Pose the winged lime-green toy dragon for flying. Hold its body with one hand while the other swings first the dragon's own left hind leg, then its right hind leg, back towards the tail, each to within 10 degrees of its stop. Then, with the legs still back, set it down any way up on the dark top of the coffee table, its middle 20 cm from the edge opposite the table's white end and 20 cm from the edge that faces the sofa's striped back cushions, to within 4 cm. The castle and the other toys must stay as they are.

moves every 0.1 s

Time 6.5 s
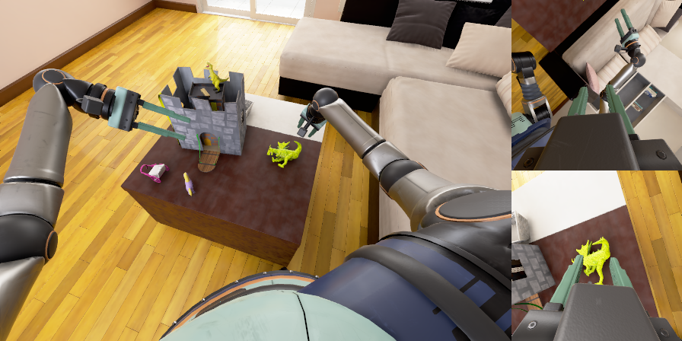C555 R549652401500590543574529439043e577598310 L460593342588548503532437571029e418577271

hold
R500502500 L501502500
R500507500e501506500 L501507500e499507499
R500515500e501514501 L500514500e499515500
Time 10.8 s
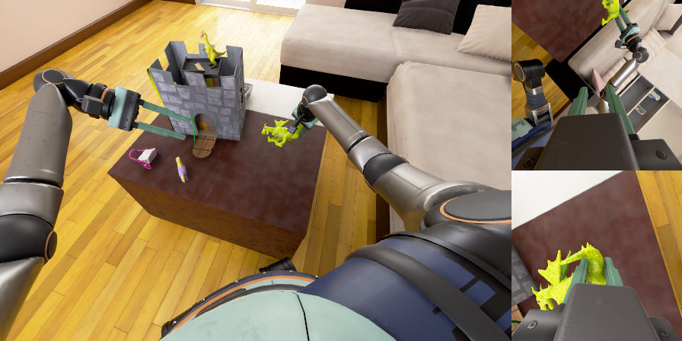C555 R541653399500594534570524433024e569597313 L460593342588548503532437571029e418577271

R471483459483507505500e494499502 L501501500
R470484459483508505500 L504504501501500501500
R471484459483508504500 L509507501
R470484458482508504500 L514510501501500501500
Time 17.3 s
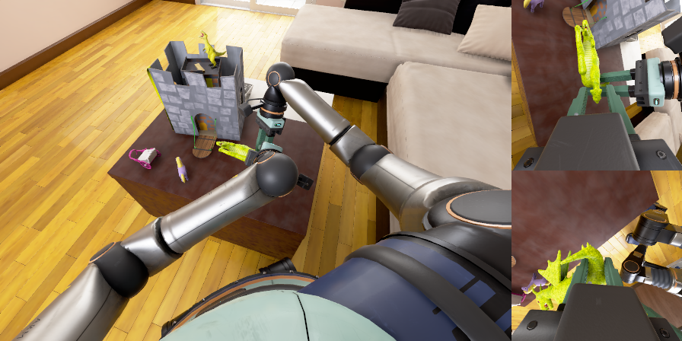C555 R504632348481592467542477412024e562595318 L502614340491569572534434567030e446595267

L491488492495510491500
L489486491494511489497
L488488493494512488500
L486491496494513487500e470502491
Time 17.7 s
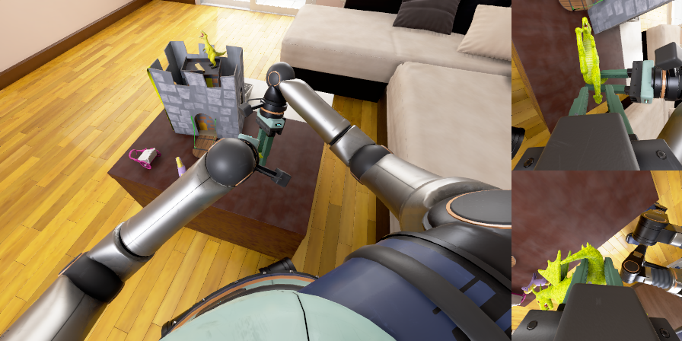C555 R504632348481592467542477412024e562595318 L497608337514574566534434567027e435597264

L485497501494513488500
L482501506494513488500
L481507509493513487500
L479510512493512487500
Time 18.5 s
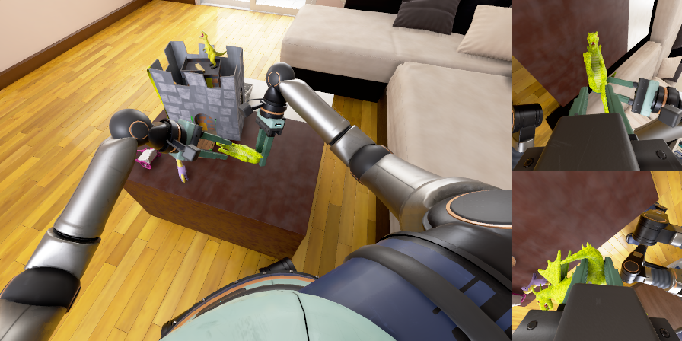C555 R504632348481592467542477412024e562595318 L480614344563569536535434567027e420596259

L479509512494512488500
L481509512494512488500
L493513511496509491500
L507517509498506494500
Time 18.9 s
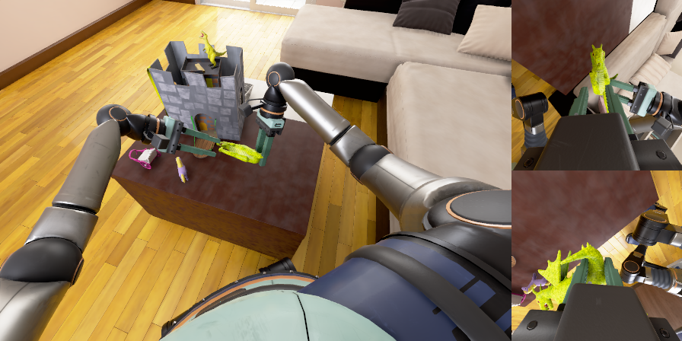C555 R504632348481592467542477412024e562595318 L474618350578559519534434567027e424588267

L511516506
L509510503499500500500
R500499500 L505505501
hold
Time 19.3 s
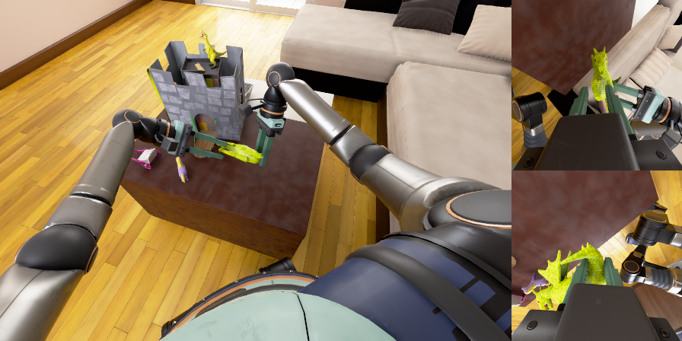C555 R504632348481592467542477412024e562595318 L477623351580558516534434567027e429586270

hold
L500501500500500500480
hold
hold
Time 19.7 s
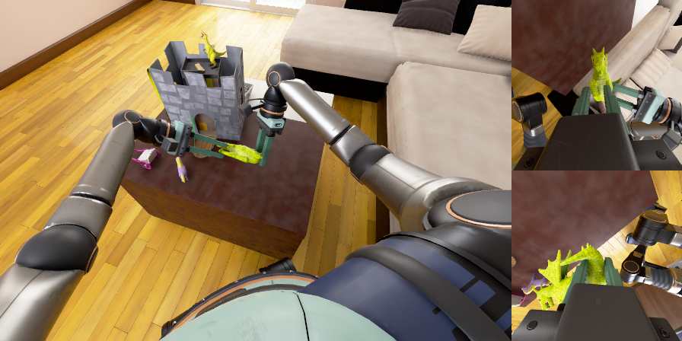C555 R504632348481592467542477412024e562595318 L477623351580558516534434567017e429586270

hold
hold
hold
L501499500500500501496
L500498499502497503500
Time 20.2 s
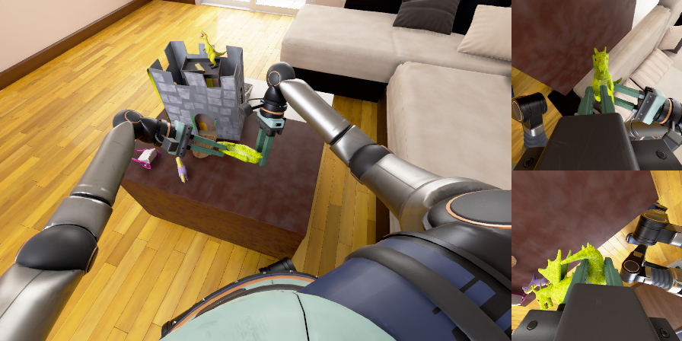C555 R504632348481592467542477412024e562595318 L477623351580558516534434567010e429586270

L499496497503494506500
L499495494504491508500
L500493493506490510504
L501493492506489511500
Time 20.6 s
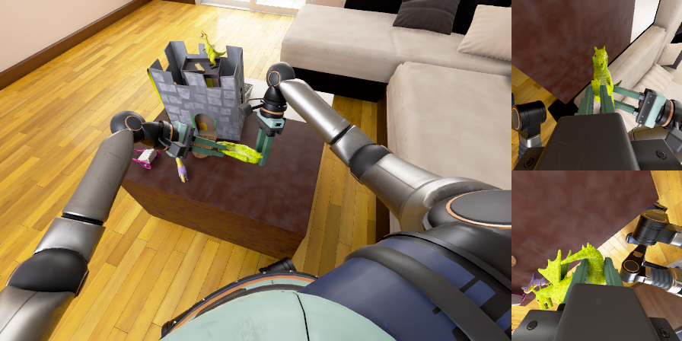C555 R504632348481592467542477412024e562595318 L477621350571565527534434567009e422594262

L501492491506489512500
L502493491506489512500
L503493492506489511500
L504494492506489511500
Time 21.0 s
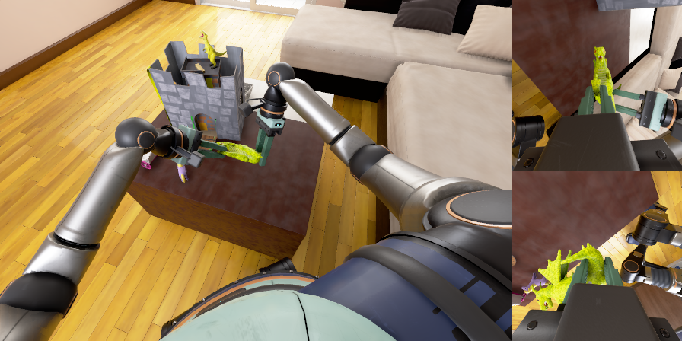C555 R504632348481592467542477412024e562595318 L478618346549573547535434567009e419598257

L505494491506488512500
L505495492505489511500
L505495492505489511500
L506495492506489512500e510500506
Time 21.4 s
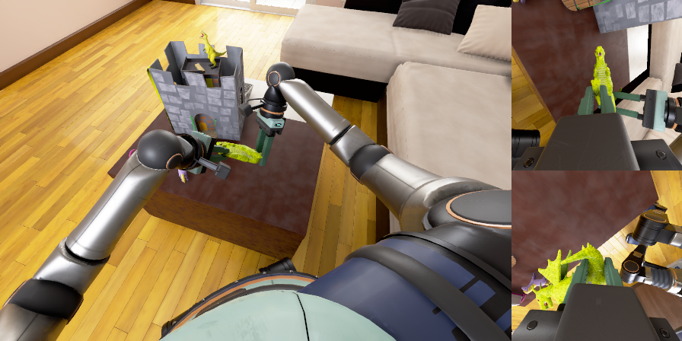C555 R504632348481592467542477412024e562595318 L480615342527575560534434567009e421599257

L507496492506488512500e513499507
L507496493506488512500
L508497493506489512500
L508498493506489512500
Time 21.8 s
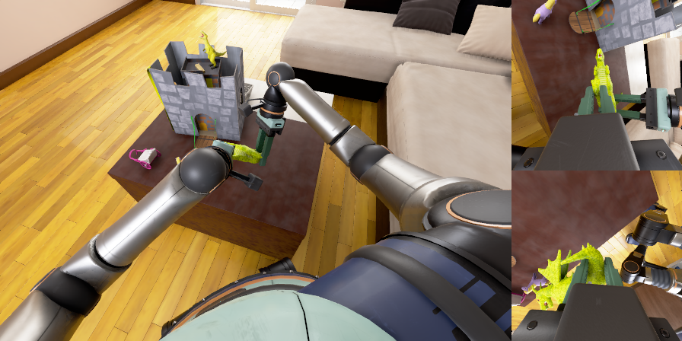C555 R504632348481592467542477412024e562595318 L483614339501571570535434566009e428599260

L508498494505489511500
L507498495505490510500
L506498496504492508500
L504499497502496504500
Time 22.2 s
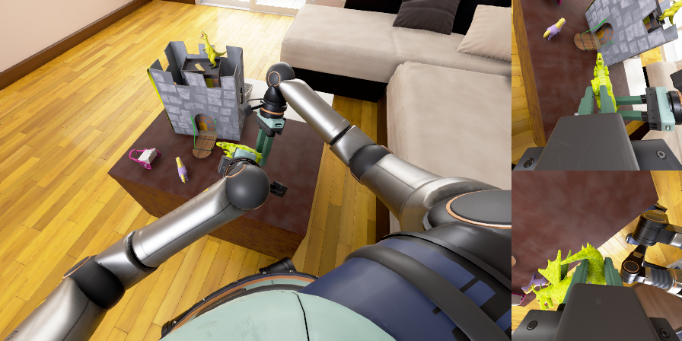C555 R504632348481592467542477412024e562595318 L486613336479564574534434566009e438599263

hold
hold
hold
L501500500500500500521
hold
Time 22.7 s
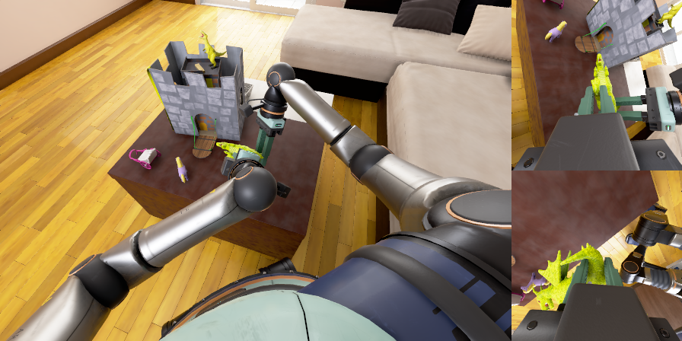C555 R504632348481592467543477413024e562595317 L487613336478563574534434566009e439598263

hold
hold
hold
hold
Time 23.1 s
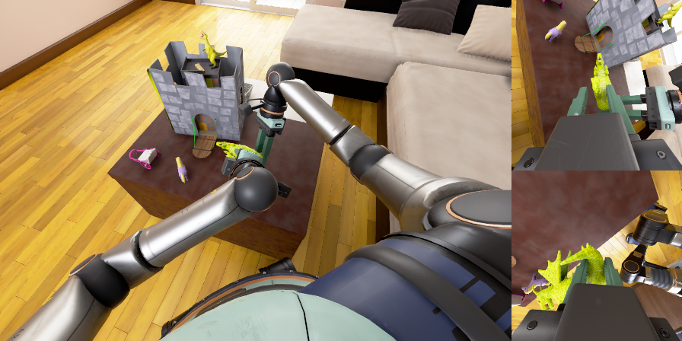C555 R504632348481592467542477412024e562595318 L487613336478563574534434566030e439598263

L501497496e497496503
L503491489e496494506
R501502502501499500500 L499486481e495497503
R503505506505496500500e508494503 L489485473e488502497
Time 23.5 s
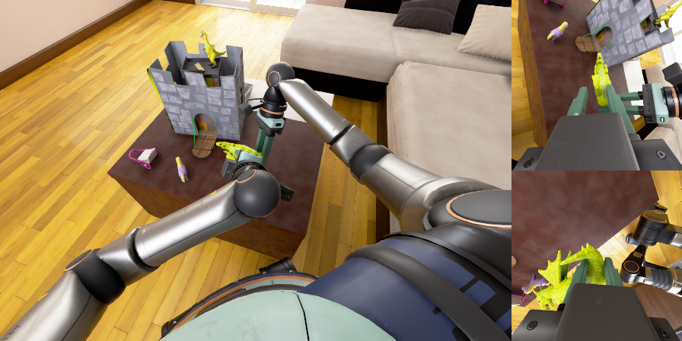C555 R504632348481592467542477412024e562595318 L487610333478563575534433566030e438597265

R506509510509493499500e514490504 L477487471e478504491
R509512513512491499500e517490503 L465493473e468506485
R509514515514490499500e516493501 L458497476e462506481
R510514516515489499500 L455499475e459505477
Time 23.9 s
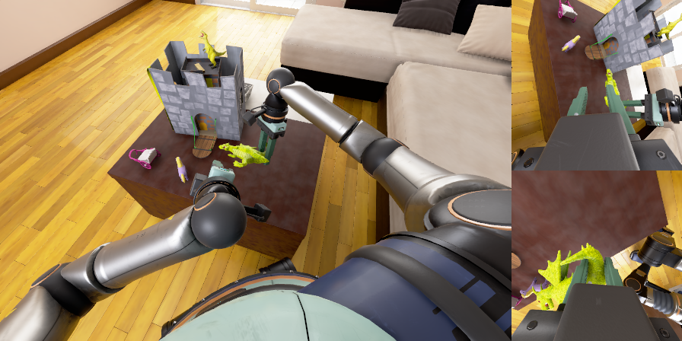C555 R508638353487597481553490416024e568591319 L474605320478563575534433566030e425599259

R510514516515489499500 L458499477e462502475
R510514516514489499500 L466499482
R510514516514489498500 L476499487
R510515516514489498500 L489500494
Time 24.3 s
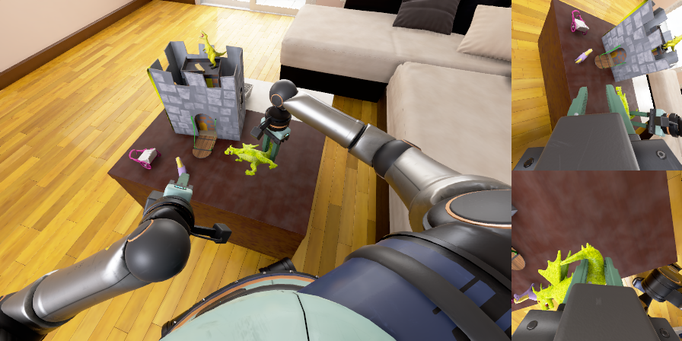C555 R512644360491600499567506426024e573591317 L459605312478563574534434566030e411600249

R509514516515490499500e512505491 L497500499500500501500
R509514516515490499500e512506491
R509513516515489499500
R509513516514489498500
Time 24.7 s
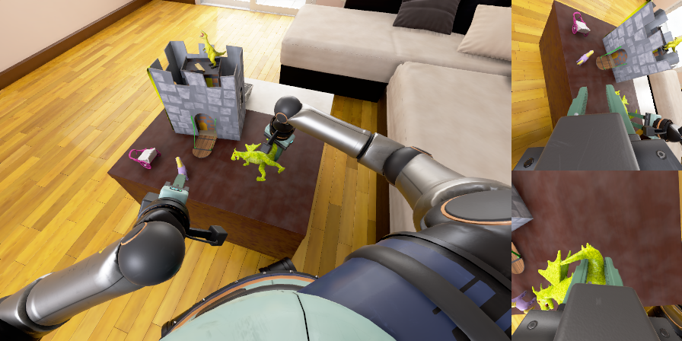C555 R516650366491598517577518439024e579592314 L458605311478563574535434566030e411600249

R509514516514490498500
R509516516515490499500
R508519513513490499500
R506525510509493499500
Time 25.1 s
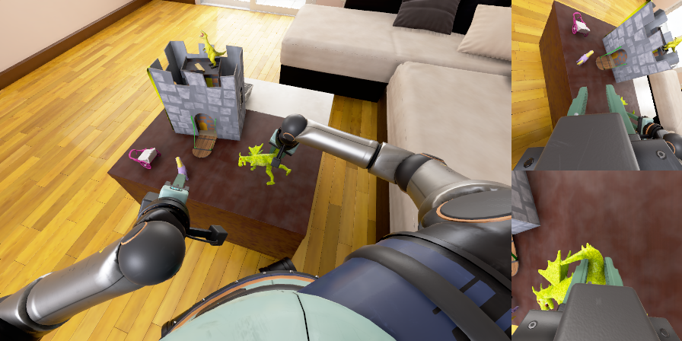C555 R520657373489592538587527459024e583593310 L458604311478563574535434566030e411600249

R503529506506496499500
R501528502503498500500
R500522500
R499514500
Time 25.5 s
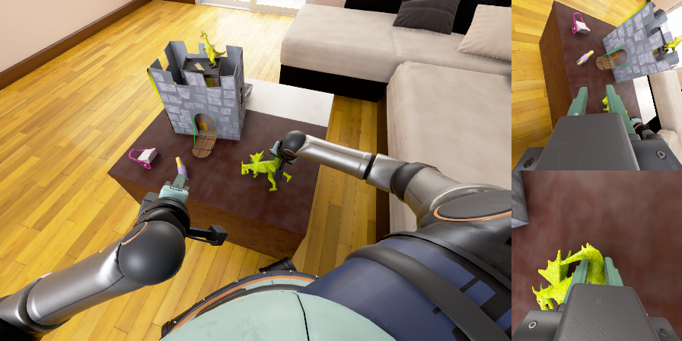C555 R521669375488590542589529464024e582597307 L458604311478563574535434566030e411600249

R500507500
hold
R500501499
hold
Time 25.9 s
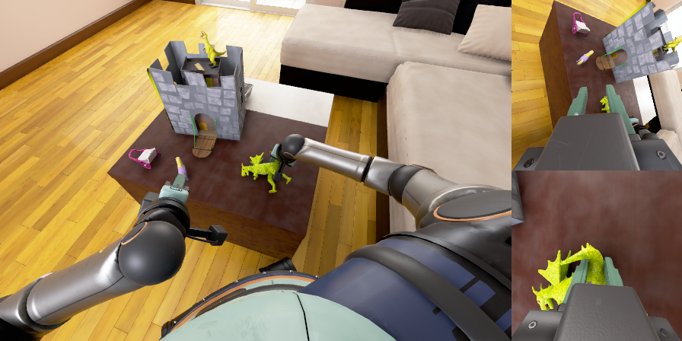C555 R521671375488590542589529464024e581598307 L458604311478563574535434566030e411600249

hold
R500499500500500500517
hold
hold
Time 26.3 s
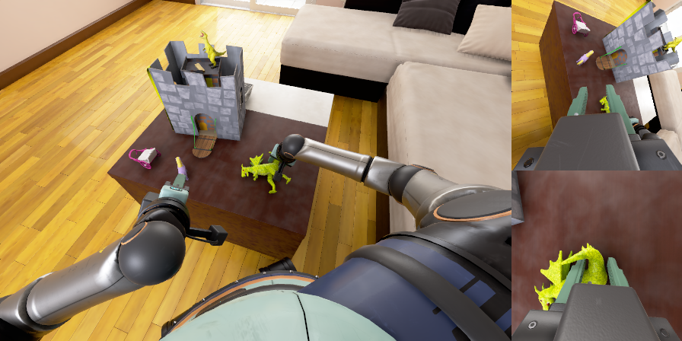C555 R521671375488590542589529464036e581598307 L458604311478563574535434566030e411600249

hold
R500496498
R502488495
R504479490
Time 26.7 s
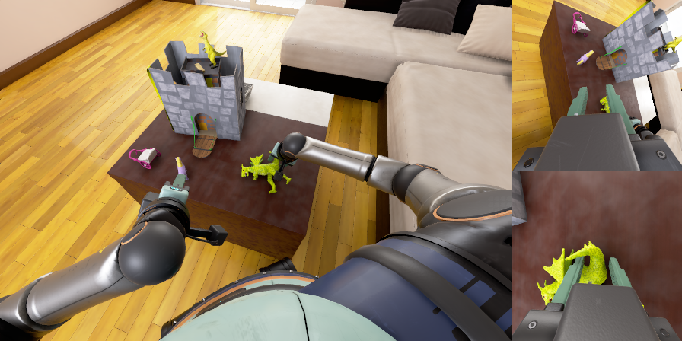C555 R522667373488590542589529464041e583597307 L458605311478563574535434566030e411600249

R505470487e518486500
R506466485e519483501
R507463485
R509463488
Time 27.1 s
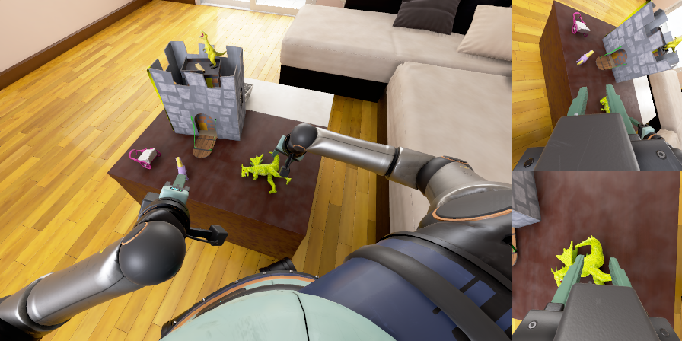C555 R524652367488590542589529464041e591591307 L458605311478563574535434566030e411600249

R513460493
R515461496
R514466498
R509477499
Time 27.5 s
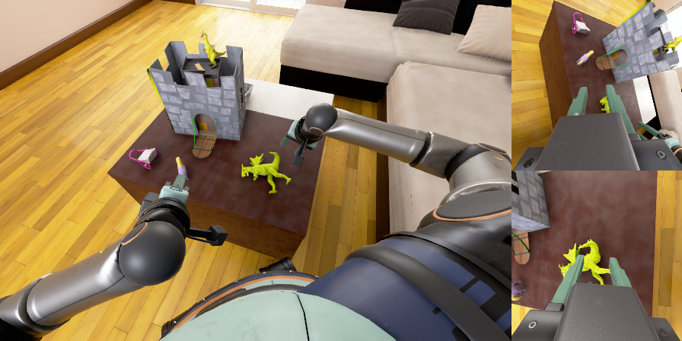C555 R530637365488590542589529464041e599582306 L458605311478563574535434566030e411600249

R504490500
hold
hold
hold
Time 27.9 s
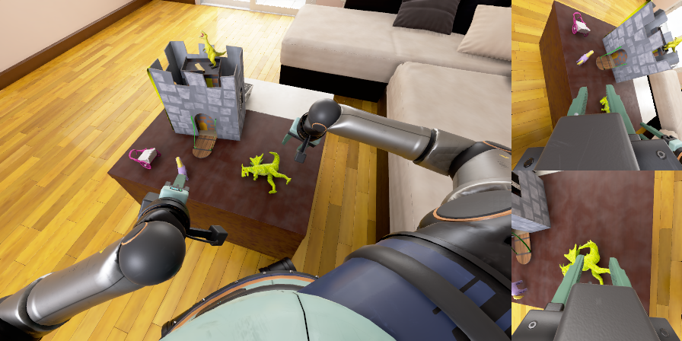C555 R530635365488590542589529464041e600580306 L458605311478563574535434566030e411600249

hold
hold
hold
hold
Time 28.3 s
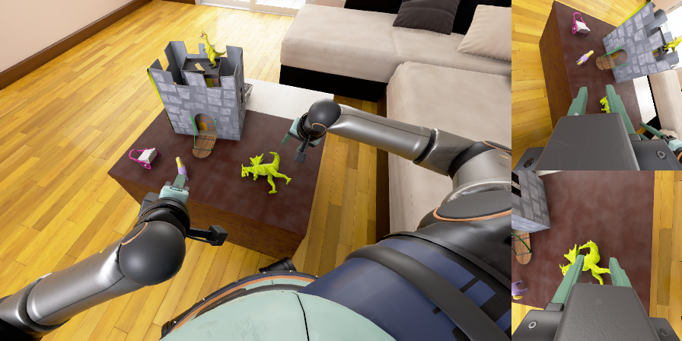C555 R530635365488590542589529464041e599580306 L458605311478563574535434566030e411600249

hold
hold
hold
hold
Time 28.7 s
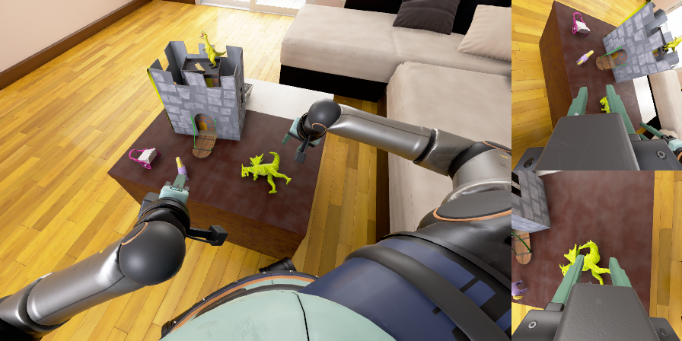C555 R530635365488590542589529464041e599580306 L458605311478563574535434566030e411600249

done
